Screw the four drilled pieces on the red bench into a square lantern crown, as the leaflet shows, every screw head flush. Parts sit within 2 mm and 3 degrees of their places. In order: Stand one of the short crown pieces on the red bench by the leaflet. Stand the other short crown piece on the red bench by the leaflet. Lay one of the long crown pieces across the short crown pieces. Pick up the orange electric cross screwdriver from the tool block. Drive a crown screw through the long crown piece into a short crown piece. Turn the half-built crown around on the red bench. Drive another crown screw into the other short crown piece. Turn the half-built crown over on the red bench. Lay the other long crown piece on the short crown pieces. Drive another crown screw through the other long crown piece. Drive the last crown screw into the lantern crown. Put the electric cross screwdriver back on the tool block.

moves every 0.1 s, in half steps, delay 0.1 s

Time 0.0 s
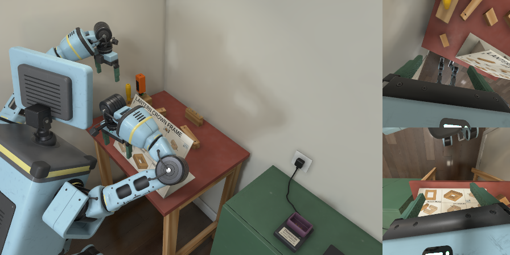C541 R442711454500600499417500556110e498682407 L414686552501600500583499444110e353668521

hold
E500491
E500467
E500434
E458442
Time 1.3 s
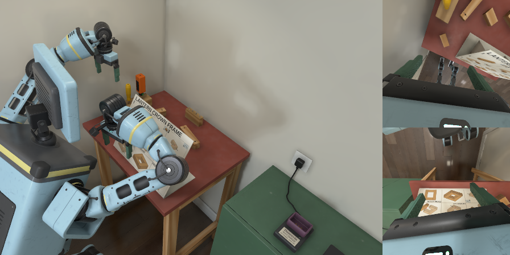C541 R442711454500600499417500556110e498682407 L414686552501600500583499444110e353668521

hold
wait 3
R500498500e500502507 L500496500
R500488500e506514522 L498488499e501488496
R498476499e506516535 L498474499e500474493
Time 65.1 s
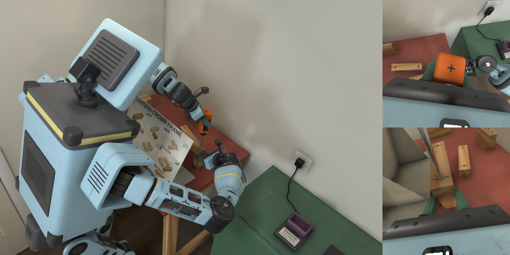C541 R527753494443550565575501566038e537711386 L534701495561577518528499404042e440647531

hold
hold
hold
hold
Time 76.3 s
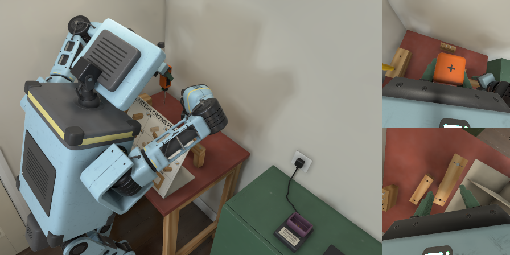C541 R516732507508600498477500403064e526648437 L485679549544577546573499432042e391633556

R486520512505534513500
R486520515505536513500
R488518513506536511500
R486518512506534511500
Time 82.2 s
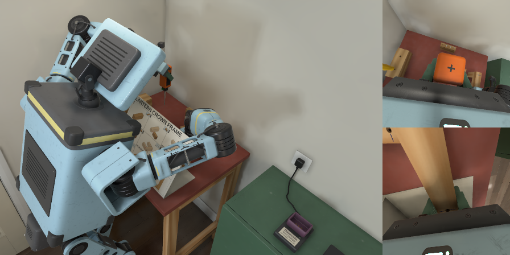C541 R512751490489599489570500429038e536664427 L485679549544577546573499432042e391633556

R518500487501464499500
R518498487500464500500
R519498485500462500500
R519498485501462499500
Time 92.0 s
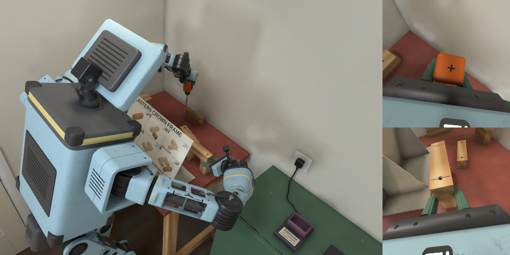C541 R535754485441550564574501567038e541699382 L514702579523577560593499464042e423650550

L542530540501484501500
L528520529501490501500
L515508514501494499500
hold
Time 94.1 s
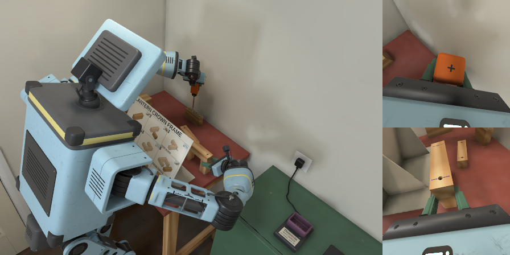C541 R535754485441550564574501567038e541699382 L522708588516577562597499475042e437661541

L500462500
L500456500
L500442497
L500428497
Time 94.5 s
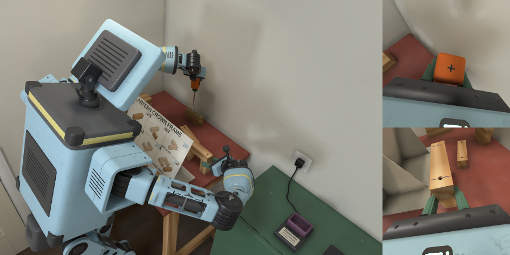C541 R535754485441550564574501567038e541699382 L522700587516577562597499475042e437658540

L501420490500504500500
L506426473500510500500
L512452440500520500500
L519480408500530500500
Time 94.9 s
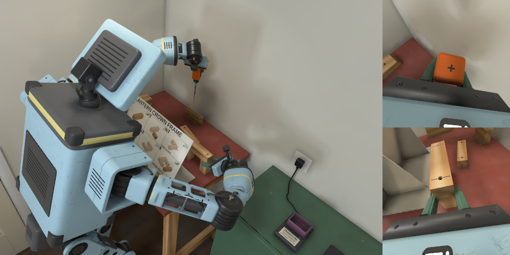C541 R535754485441550564574501567038e541699382 L523684585519577561596499472042e437651537

L521496393500534500500
L520498392500532500500
L521500390500532500500e494476492
L521500390500530500500e497478486
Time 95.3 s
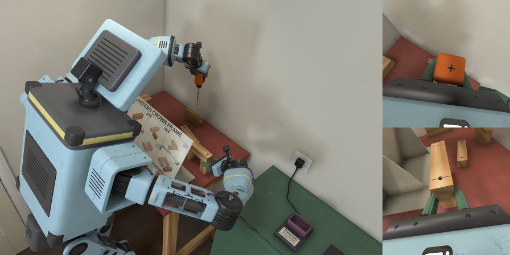C541 R535754485441550564574501567038e541699382 L528682561534576555585500448042e432644538

L521498390500530500500
L520500389499530501500
L520498389497530500500
L518498391500530500500
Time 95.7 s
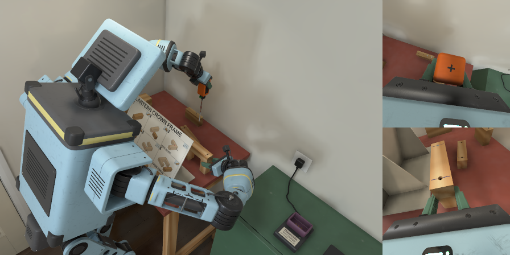C541 R535754485441550564574501567038e541699382 L532682537545576546572500430042e434641533

L518498391500530500500
L520498389500532500500
L518498391500532500500
L518498391500532500500
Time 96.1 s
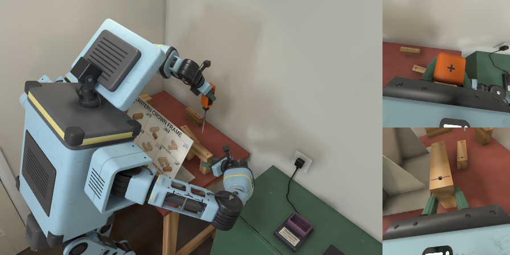C541 R535754485441550564574501567038e541699382 L536682513555576535554500416042e438640527

L520498392500532500500
L517498398499532499500
L513500419499526499500
L508498445500518500500
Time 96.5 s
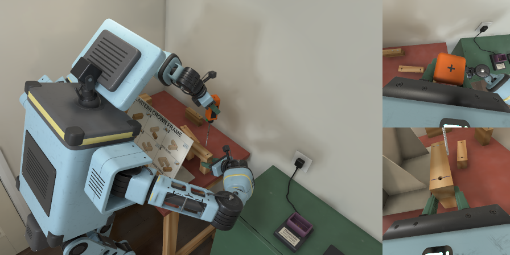C541 R535754485441550564574501567038e541699382 L540682491561576521533499405042e442642521

L505498472500510500500
L500498492
hold
hold
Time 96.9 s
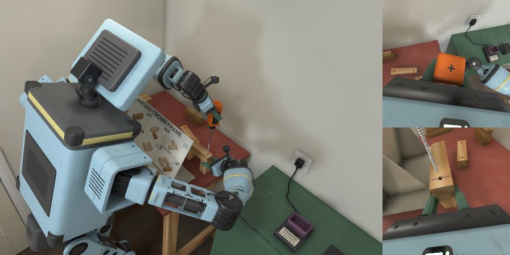C541 R535754485441550564574501567038e541699382 L541682485562576517527500404042e443642520

hold
hold
L500510500
L501524501
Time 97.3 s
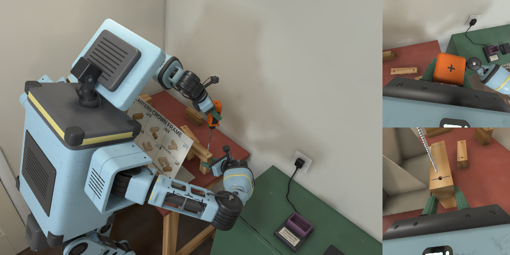C541 R535754485441550564574501567038e541699382 L541682485562576517527500404042e443642520

L500534500
L500538500
L499540501
L497538503
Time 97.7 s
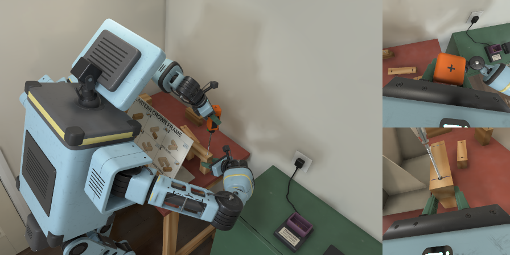C541 R535754485441550564574501567038e541699382 L541690486562576517527500404042e444646521

L497530500
L500522500
L501518501
L504524501
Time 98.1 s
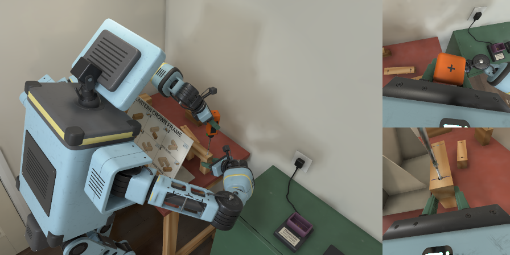C541 R535754485441550564574501567038e541699382 L541695486563576517527499404042e445647522

hold
hold
hold
hold
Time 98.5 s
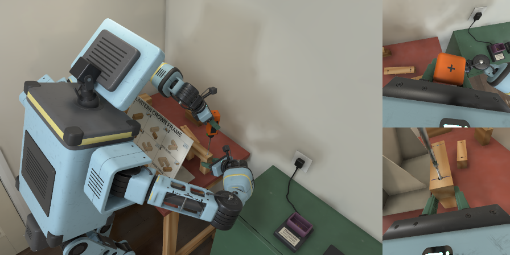C541 R535754485441550564574501567038e541699382 L541695486563576517527499404042e445647522

hold
hold
hold
hold
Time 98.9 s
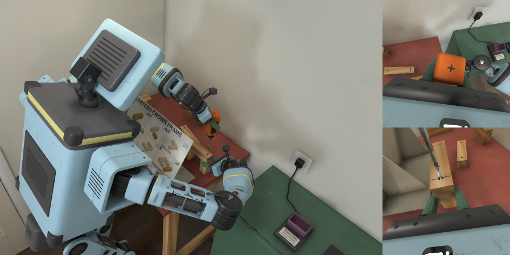C541 R535754485442550564574501567038e541699382 L542695486563576517527499404042e445648522

hold
L504526501
L506532503
L504534501501502501500
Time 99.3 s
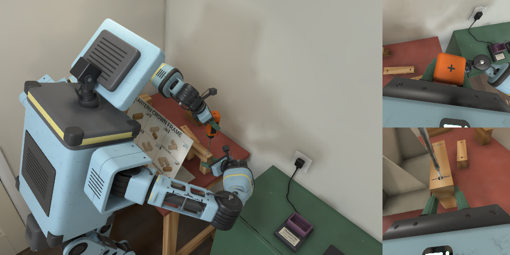C541 R535754485442550564574501567038e541699382 L542696486563576517527499404042e445648522

hold
L507534501
hold
L507534501
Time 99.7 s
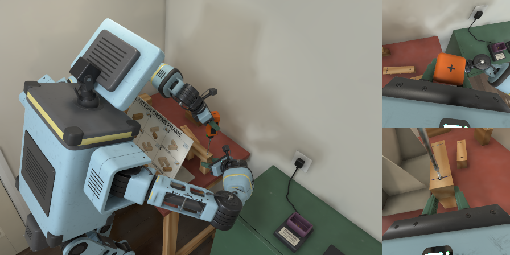C541 R535754485442550564574501567038e541699382 L541696486562576516527499404042e445648522

hold
L507534501
hold
L506534503
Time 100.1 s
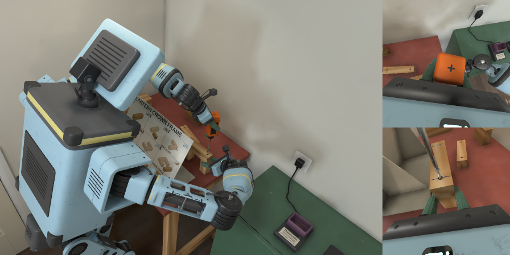C541 R535754485442550564574501567038e541699382 L542697486562577517527499404042e446649522

L506534503
L507534501
L507534501
L507534501
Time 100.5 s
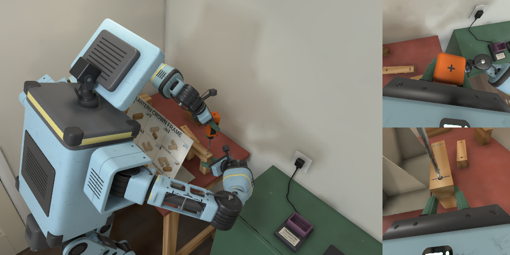C541 R535754485442550564575501567038e541699382 L541697486562577517527499404042e446649522

hold
L507534501
hold
hold
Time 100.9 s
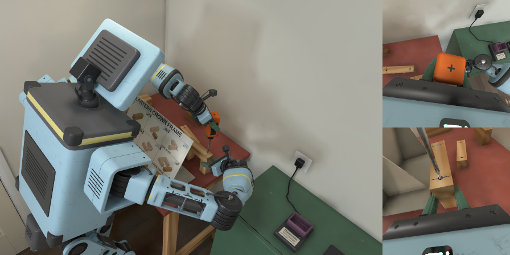C541 R535754485442550564575501567038e541699382 L541697486562577517527499404042e446649522

hold
hold
L507532501
L508534500
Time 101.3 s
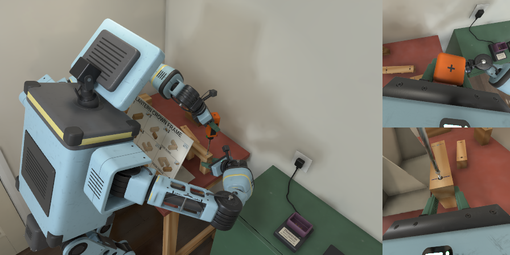C541 R535754485442550564575501567038e541699382 L542698486562577517528499404042e446649522

hold
hold
L507534501
L507534501
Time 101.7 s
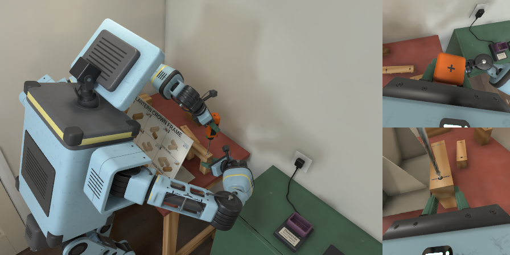C541 R535754485442550564575501566038e541699382 L542698486562577517528499404042e446649521

hold
L507534501
L508534500
L507534501
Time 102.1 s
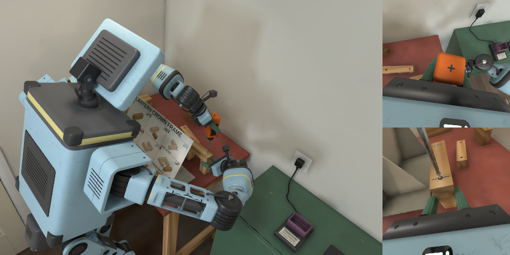C541 R535754485442550564575501566038e541699382 L542698486562577517528499404042e446649521

L507534501
L507536501
hold
hold
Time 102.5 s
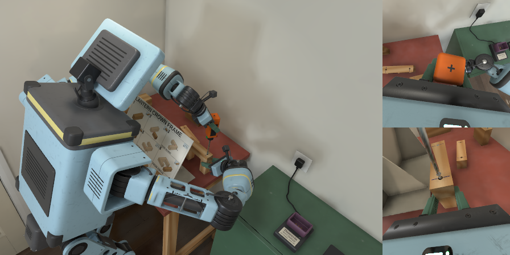C541 R535754485442550564575501566038e541699382 L542699486562577517528499404042e446649521

L508536500
hold
hold
hold
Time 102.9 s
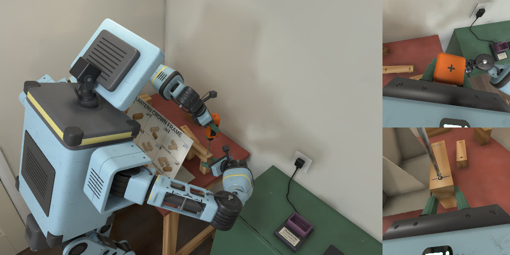C541 R535754485442550564575501566038e541699382 L542699486562577517528499404042e446650521

hold
hold
hold
L507534501
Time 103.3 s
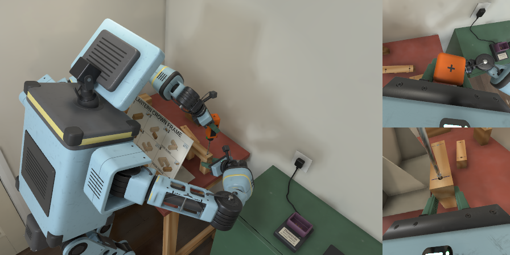C541 R535754485442550564575501566038e541699382 L542699486562577517528499404042e446650521

hold
L507534501
hold
L508534500
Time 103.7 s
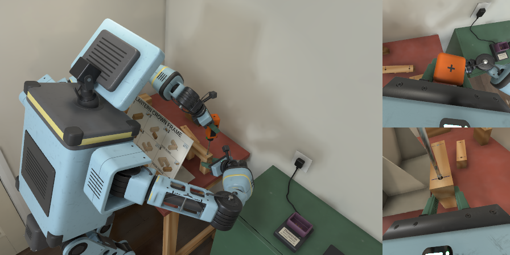C541 R535754485442550564575501566038e541699382 L542700486562577517528499404042e446650521

L508534500
L507534501
L507536501
hold
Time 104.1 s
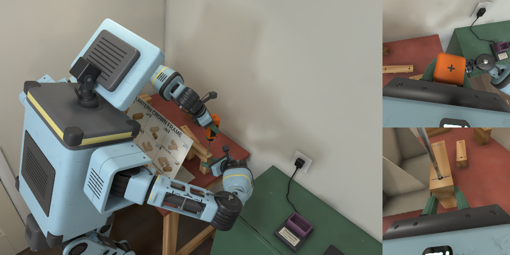C541 R535754485442550565575501566038e541699382 L542700486562577517528499404042e446650521

hold
L508536500
hold
hold
